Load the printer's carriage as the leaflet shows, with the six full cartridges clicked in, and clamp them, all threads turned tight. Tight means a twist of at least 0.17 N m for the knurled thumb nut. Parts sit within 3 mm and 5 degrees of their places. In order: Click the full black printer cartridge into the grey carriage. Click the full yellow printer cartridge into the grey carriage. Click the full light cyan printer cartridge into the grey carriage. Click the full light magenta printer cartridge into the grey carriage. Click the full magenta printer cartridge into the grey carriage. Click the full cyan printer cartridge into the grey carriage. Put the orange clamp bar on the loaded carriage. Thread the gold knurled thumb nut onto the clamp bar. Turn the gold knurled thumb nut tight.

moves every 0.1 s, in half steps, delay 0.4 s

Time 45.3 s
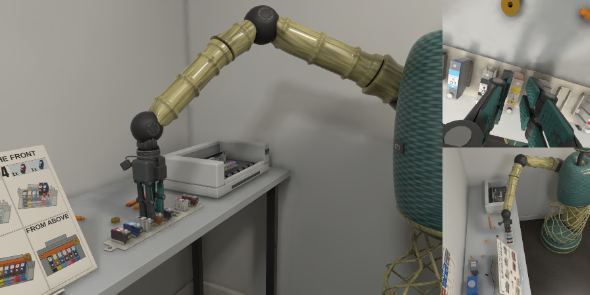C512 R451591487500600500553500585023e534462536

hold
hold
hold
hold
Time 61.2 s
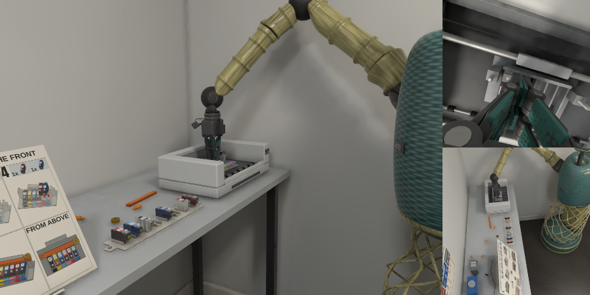C512 R494578592500600500553500585000e581437595

R472446426501500498512
R463468408e466480447
R462482401500500500506e458484441
R464484397e456486440
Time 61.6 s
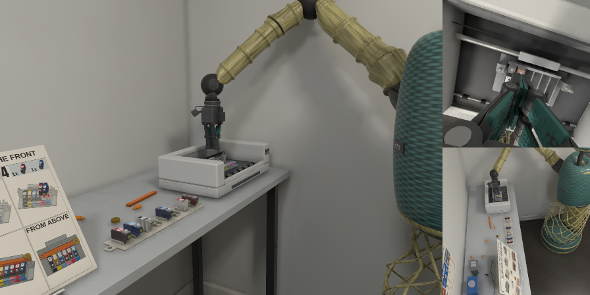C512 R493562588499600500553501585006e589433599

R465484398498500499506e457490443
R467486395e459492442
R472488395499500502507e466498452
R483488394e473496455
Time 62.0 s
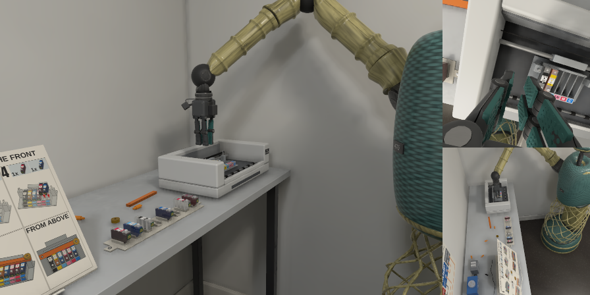C512 R485557568499600500553500585018e581429587

R495488393e475490450
R509492391e483492463
R522496393e487498476
R538498400498500499500e495488469
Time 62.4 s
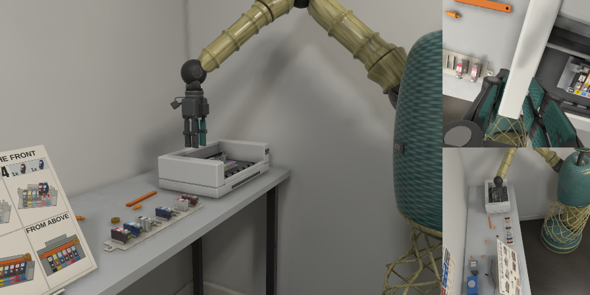C512 R479554545500600500553500585032e573428575

R549500406498500499503e501478456
R559502407e508472453
R564504411e510470452
R568504415e510474456
